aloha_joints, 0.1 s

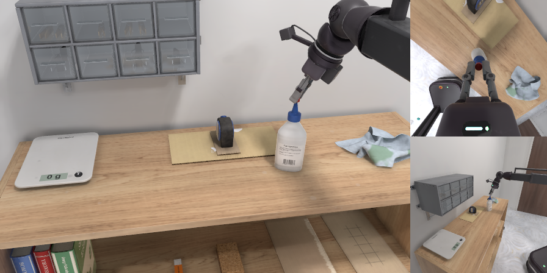R joints 43 139 141 18 -72 -47, 688 -518 993, 42 0 -91, 1 -100 0, 13. Torso joints 670. Camera 388 218 1354, 51 -69 -52, -80 -60 -1
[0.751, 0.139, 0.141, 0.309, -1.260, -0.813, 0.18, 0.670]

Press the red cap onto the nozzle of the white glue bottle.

[0.751, 0.139, 0.141, 0.310, -1.260, -0.814, 0.00, 0.665]
